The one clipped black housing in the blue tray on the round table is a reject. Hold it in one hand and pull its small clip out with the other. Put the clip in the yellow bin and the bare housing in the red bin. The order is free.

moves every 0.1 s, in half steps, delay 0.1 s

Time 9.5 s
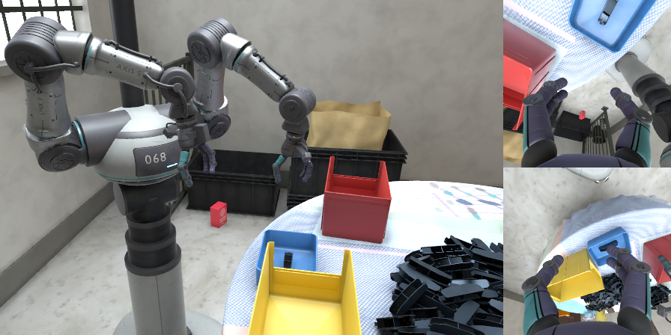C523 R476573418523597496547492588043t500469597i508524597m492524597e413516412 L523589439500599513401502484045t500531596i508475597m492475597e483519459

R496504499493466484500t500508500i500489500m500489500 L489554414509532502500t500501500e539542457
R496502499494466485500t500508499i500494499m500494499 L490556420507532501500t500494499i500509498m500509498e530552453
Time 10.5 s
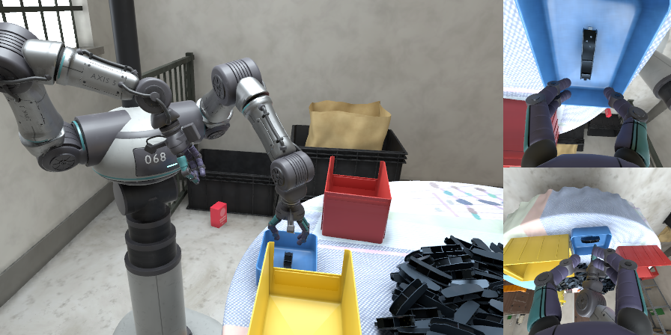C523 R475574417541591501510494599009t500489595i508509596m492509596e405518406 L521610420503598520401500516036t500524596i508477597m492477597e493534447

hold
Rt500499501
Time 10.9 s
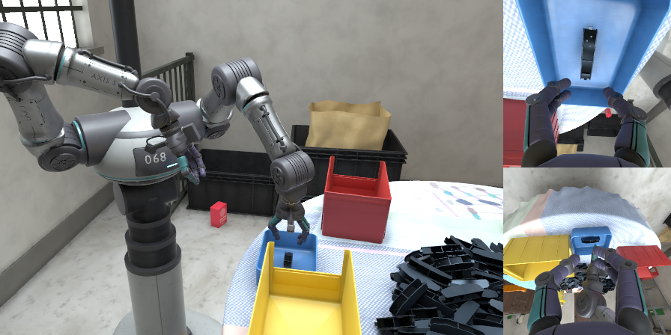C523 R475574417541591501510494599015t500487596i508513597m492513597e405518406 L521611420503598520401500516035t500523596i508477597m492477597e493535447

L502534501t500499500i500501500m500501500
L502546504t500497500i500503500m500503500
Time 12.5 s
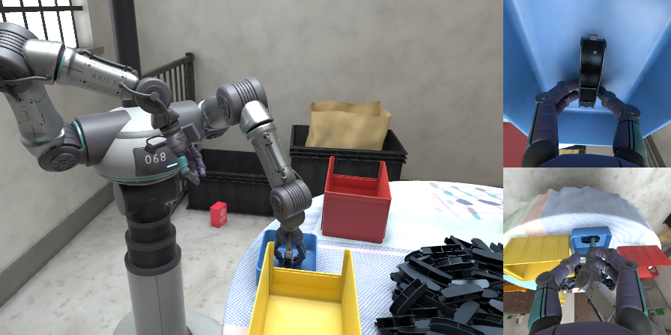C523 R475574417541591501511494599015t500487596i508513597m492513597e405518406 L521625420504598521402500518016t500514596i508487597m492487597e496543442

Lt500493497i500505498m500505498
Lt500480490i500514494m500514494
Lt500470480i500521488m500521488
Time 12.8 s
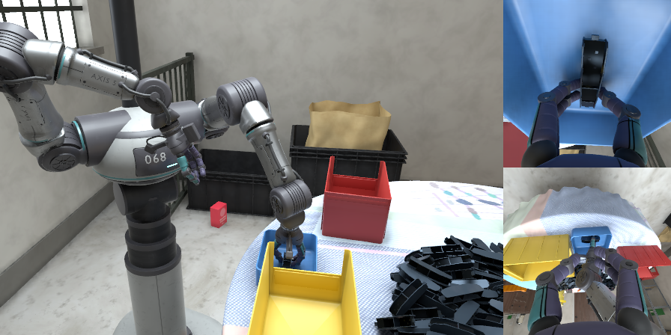C523 R475574417541591501511494599015t500487596i508513597m492513597e405518406 L521625420504598521402500518015t500515596i508489597m492489597e496543442

Lt500470478i500523486m500523486
Lt500471478i500524485m500524485
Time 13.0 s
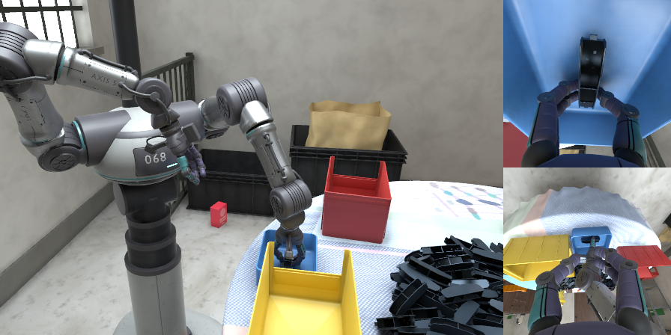C523 R475574417541591501511494599015t500487596i508513597m492513597e405518406 L521625420504598521402500518012t500512595i508489596m492489596e496543442

Lt500471479i500525485m500525485
Lt500472480
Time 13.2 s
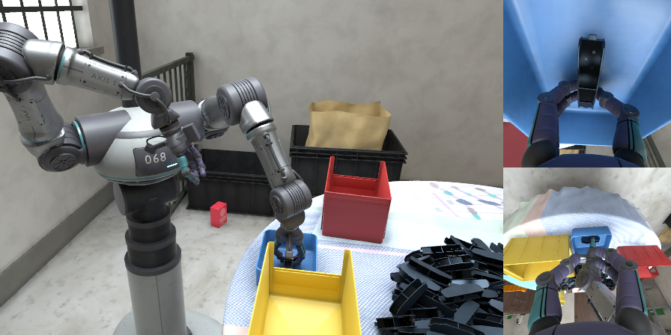C523 R475574417541591501511494599015t500487596i508513597m492513597e405518406 L521625420504598521402500518012t500512595i508489596m492489596e496543442

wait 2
R504500501498496499500 L502488501499496502500
R510502503498490496500 L502476501499490502500
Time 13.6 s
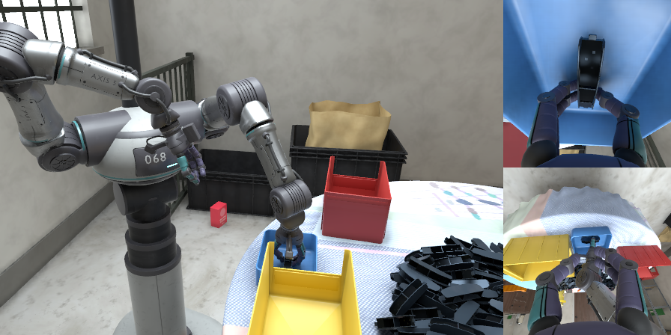C523 R475574417541591501510494599015t500487596i508513597m492513597e405519406 L521625420504598521401500517012t500512595i508489596m492489596e496543443

R515504507498484493500 L499458502500482500500
R521506509496478489500 L499446502500474500500
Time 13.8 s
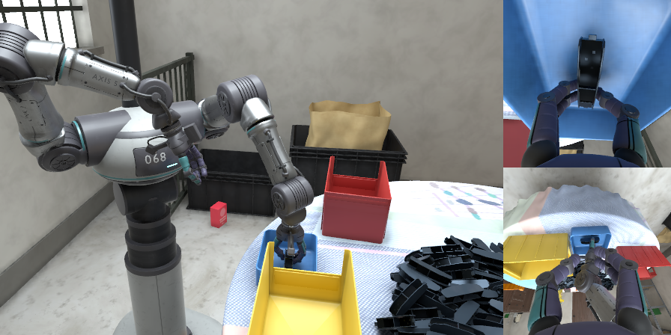C523 R476574418542591502507495600015t500487596i508513597m492513597e406519405 L521623421503598520401500514012t500512595i508489596m492489596e496542443

R527508508494474488500 L500446500500468500500
R528510510496474486500 L500454500500464500500
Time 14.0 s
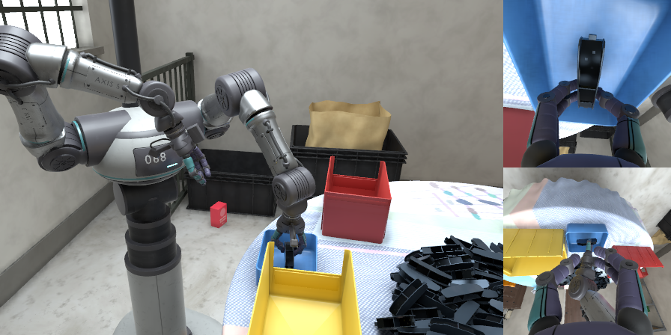C523 R479575419546589505496497600015t500487596i508513597m492513597e408521404 L521615421500598521400500502012t500512595i508489596m492489596e494537445

R530510511496472486500 L500464500500464500500
R530508511494472485500 L502470501500464500500
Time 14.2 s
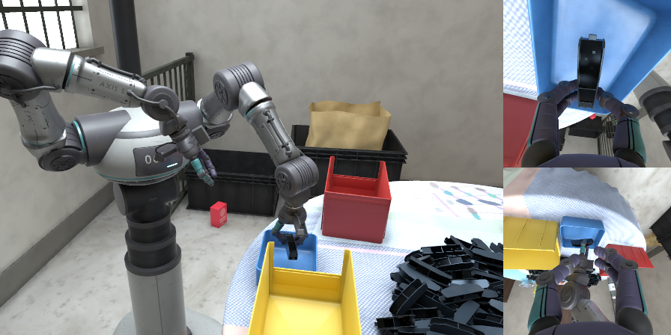C523 R481576420549587507489498599015t500487596i508513597m492513597e409521403 L521612421498598521400500492012t500512595i508489596m492489596e494536446

R529508508493472487500 L502470501500462500500
R528508510494474488500 L500470500500462500500
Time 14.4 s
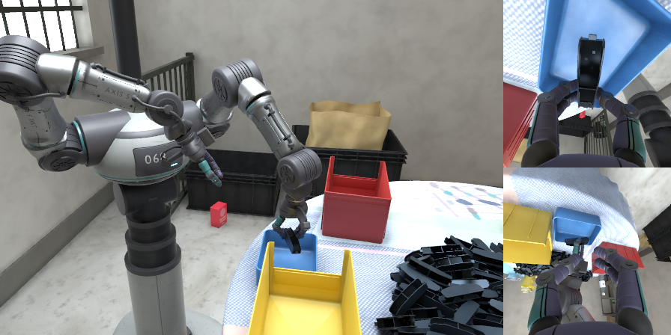C523 R484577421553584511478501598015t500487596i508513597m492513597e411523401 L521608421495598520402500478012t500512595i508489596m492489596e493535447

R528508510496474486500 L500470500500462500500
R528510510496472486500 L502472501500462500500
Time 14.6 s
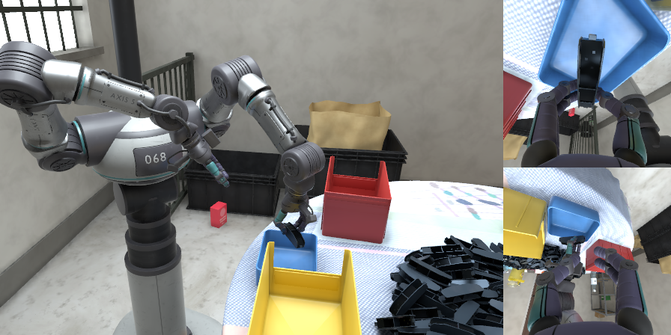C523 R488578422556582515467505594015t500487596i508513597m492513597e415526399 L521604421492598519408500461012t500512595i508489596m492489596e493533448

R528510510494472488500 L500472500500462500500
R530508511493472487500 L500474500500462500500
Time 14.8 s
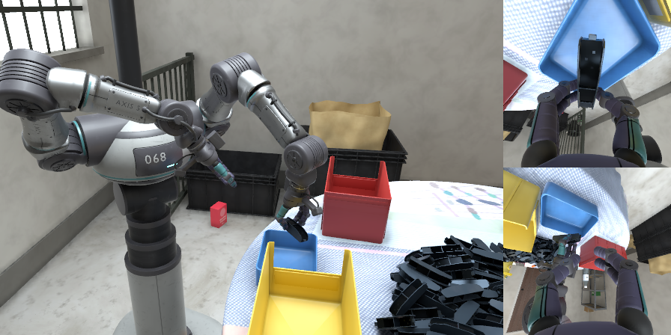C523 R491579423558579520457509590015t500487596i508513597m492513597e417530397 L521602421489598517414500448012t500512595i508489596m492489596e492532448

R530508511494474485500 L500480503500462500500
R529508508496474486500 L500484503500464500500
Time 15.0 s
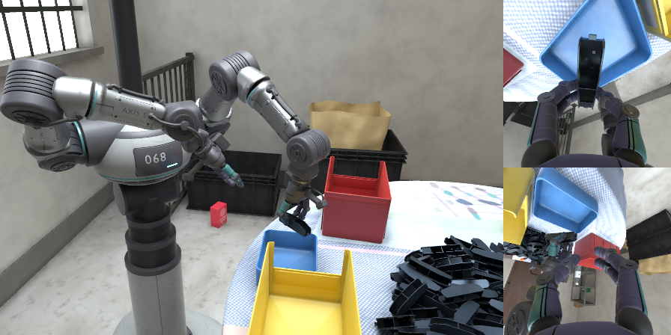C523 R494580424559577523451512586015t500487596i508513597m492513597e418531396 L521599421487598516421500439012t500512595i508489596m492489596e492531449

R529510508496472486500 L500488500500464500500
R531512507494472488500 L500492500500462500500
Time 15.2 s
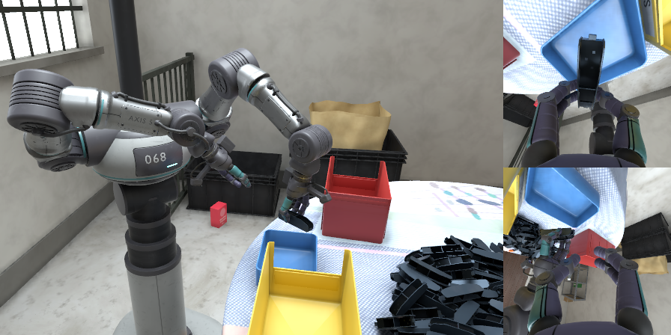C523 R497581425561574528443517581015t500487596i508513597m492513597e421535395 L521598421485598514430500429012t500512595i508489596m492489596e492531449

R532516502494472488500 L500494500500462500500
R534518496496474486500 L500492500500462500500
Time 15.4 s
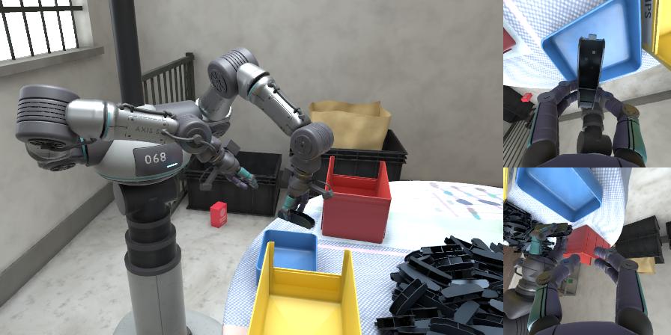C523 R501583426561572534434522572015t500487596i508513597m492513597e425542392 L521597421483598511444500417012t500512595i508489596m492489596e491530449

R533520491496474486500 L500492500500464500500
R530522491494476488500 L499494502500468500500
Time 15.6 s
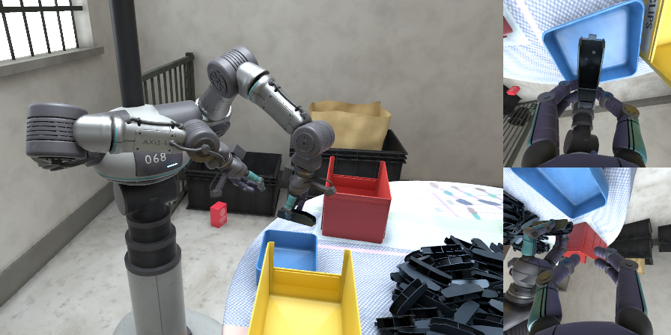C523 R504584426561570538430525567015t500487596i508513597m492513597e426545391 L521596421482598509453500412012t500512595i508489596m492489596e491530449

R523518493495482491500 L499496502500476500500t500472481m500525484e505494509
R515510494497488495500 L502496501500484500500
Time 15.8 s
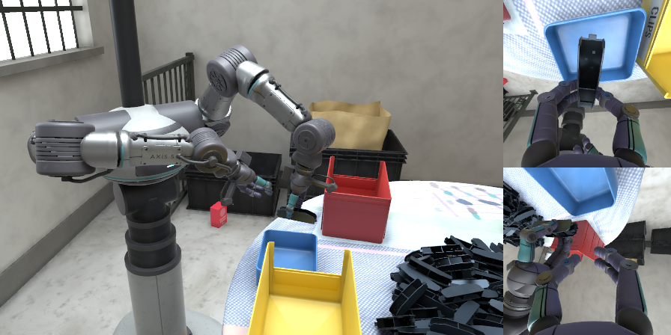C523 R508587425560568542425530559015t500487596i508513597m492513597e429551390 L521595421481598507464500407012t500512595i508489596m492489596e491530450

R507504498500494497500 L500498500500492500500
L500498500
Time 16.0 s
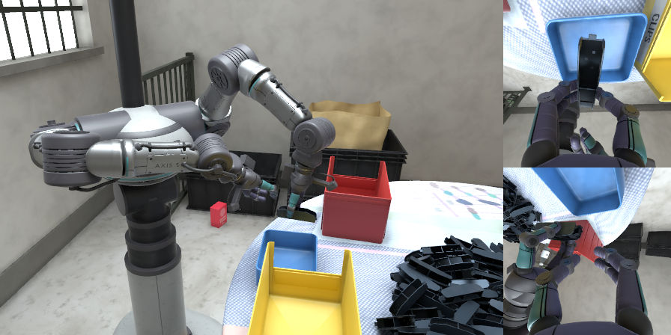C523 R510588424560567545423532555015t500487596i508513597m492513597e431555390 L521595421480598506471500404012t500512595i508489596m492489596e492529451

hold
hold
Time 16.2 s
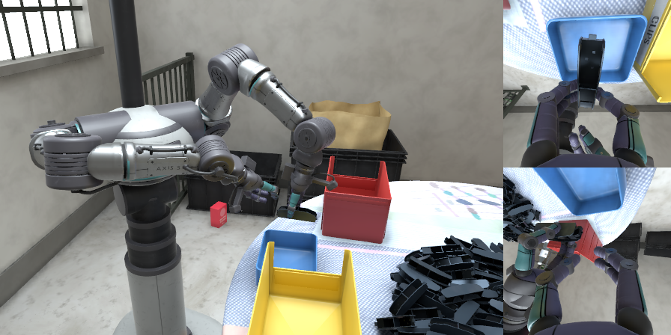C523 R510588424560566545423532555015t500487596i508513597m492513597e431555390 L521595421480598506471500404012t500512595i508489596m492489596e492529451

R508504499497498500500
R517508495496498502500
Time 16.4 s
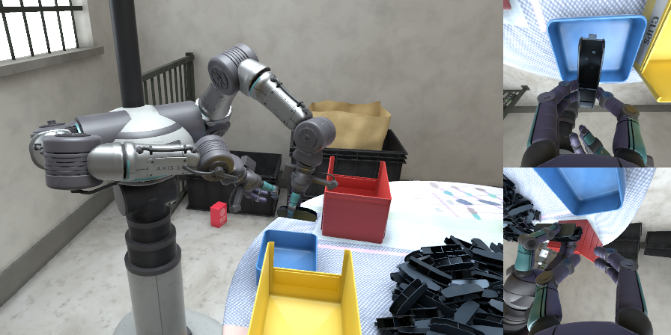C523 R510588424560567545423533554015t500487596i508513597m492513597e431555390 L521595421480598506471500404012t500512595i508489596m492489596e492529451

R522512495495498503500
R522516495495496503500
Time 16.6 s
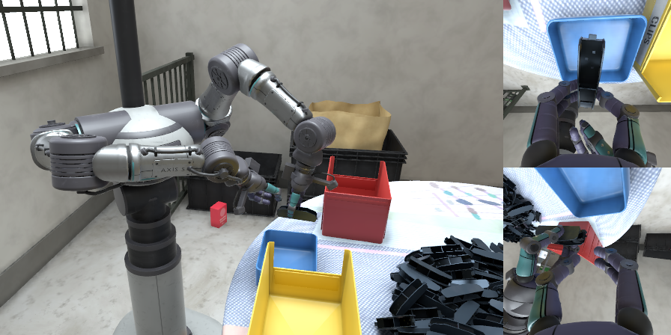C523 R512589423559568544422533553015t500487596i508513597m492513597e432556391 L521595421480598506471500404012t500512595i508489596m492489596e492529451

R515518497
R507516498
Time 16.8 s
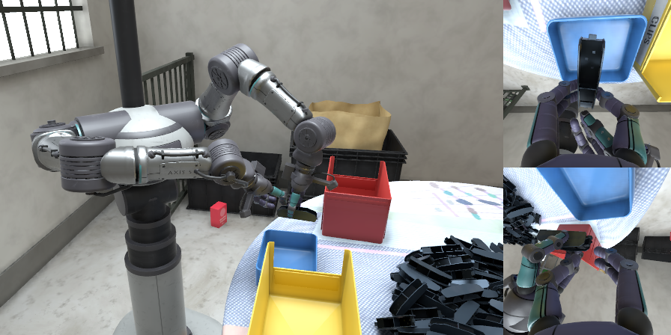C523 R514591423557569544421533551015t500487596i508513597m492513597e435558393 L521595421480598506471500404012t500512595i508489596m492489596e492529451

R501510498
R500506500
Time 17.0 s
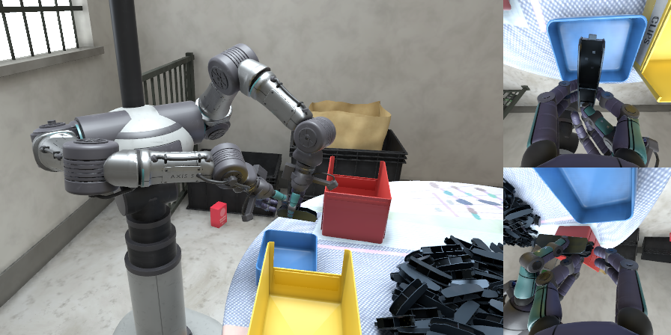C523 R515593423557569544421533551015t500487596i508513597m492513597e436559393 L521595421480598506471500404012t500512595i508489596m492489596e492529451

R500504500
hold
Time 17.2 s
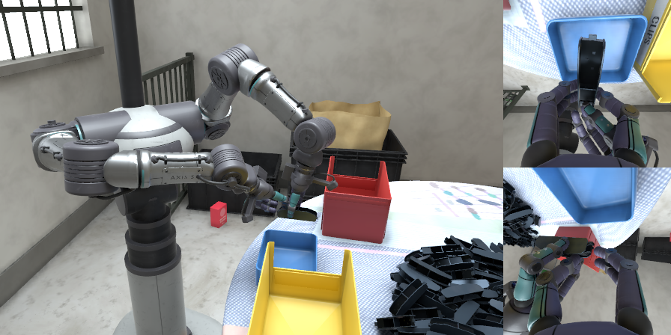C523 R515593423557569544421533551015t500487596i508513597m492513597e436559393 L521595421480598506471500404012t500512595i508489596m492489596e492529451

Rt500502500i500498500m500498500
R500502500t500505500i500495500m500495500
Ri500495500m500495500 Lt500472481i500526484
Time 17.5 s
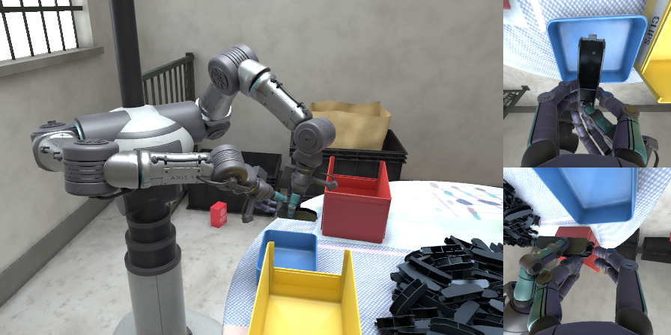C523 R515593423557569544421533551014t500487596i508513597m492513597e436559393 L521595421480598506471500404012t500512595i508489596m492489596e492529451

Rt500505500i500494500m500494500
Rt500506500i500499500m500494500
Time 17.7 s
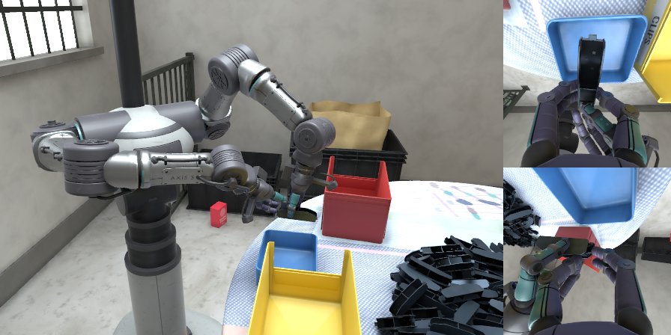C523 R515594423557569544421533551008t500490596i508510597m492509597e436559393 L521595421480598506471500404012t500512595i508489596m492489596e492529451

Rm500494500
Rt500507499m500495500
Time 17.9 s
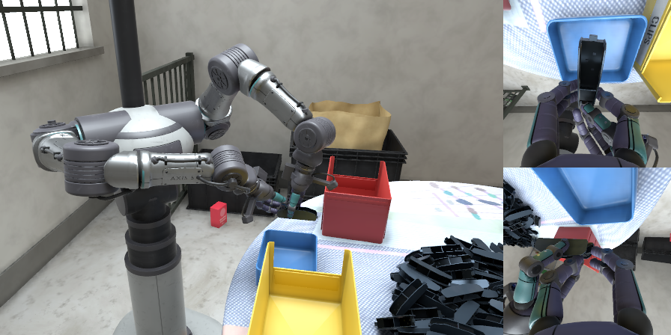C523 R515594423557569544421533551006t500491597i508509598m492507597e436559393 L521595421481598506471500404012t500512595i508489596m492489596e492529451

Rt500508496i500492497m500495498
Rt500518488i500483492m500488492
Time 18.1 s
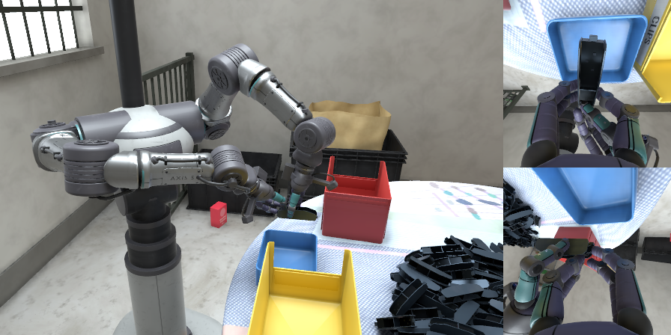C523 R515593423557569544421533551004t500492597i508510598m492503597e436559393 L521595421480598506471500404012t500512595i508489596m492489596e492529451

Rt500526479i500476486m500482487
Rt500528477i500475485m500484488
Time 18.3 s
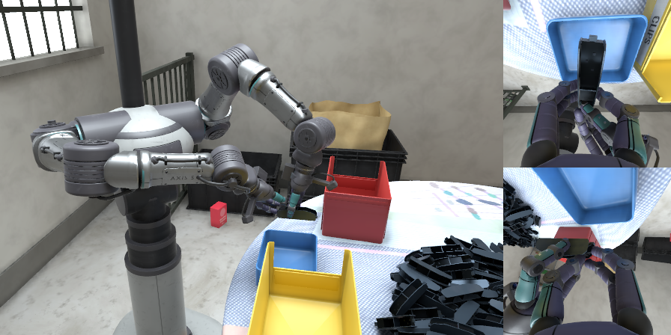C523 R515593423557569544421533551001t500492597i508510597m492500595e436559393 L521595421480598506471500404012t500512595i508489596m492489596e492529451

Rm500488491
Rm500491493
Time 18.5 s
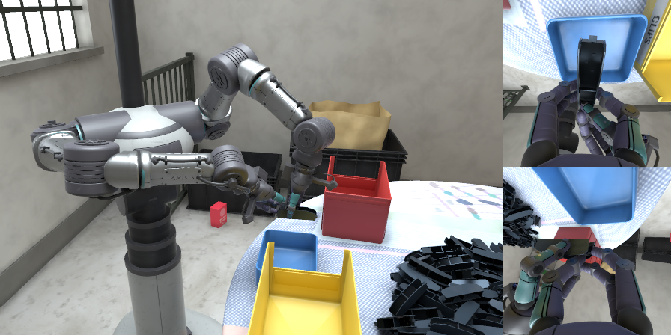C523 R515594423557569544421533551000t500493596i508510597m492493591e436559393 L521595421480598506471500404012t500512595i508489596m492489596e491529451

hold
hold
R499498502502500507500
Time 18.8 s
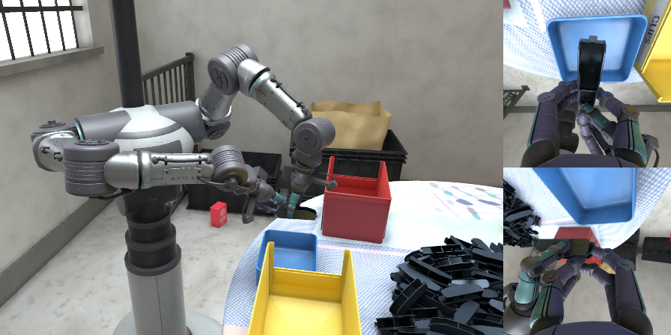C523 R515594423557569544421533551000t500493596i508510597m492493591e436559393 L521595421480598506471500404012t500512595i508489596m492489596e491529451

R496496502504500511500
R496496502504500514500
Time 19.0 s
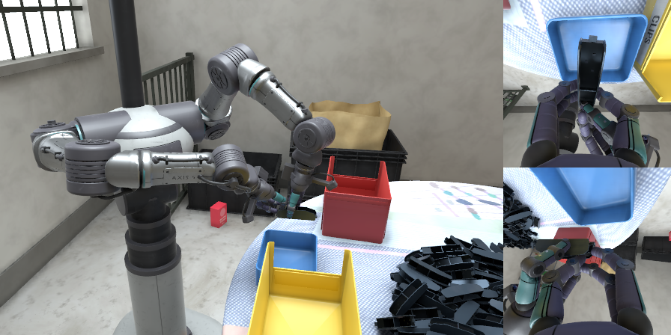C523 R515593422555571544420530552000t500493596i508510597m492493591e436559394 L521595421480598506471500404012t500512595i508489596m492489596e491529451

R496494502504500514500
R495492503503500513500
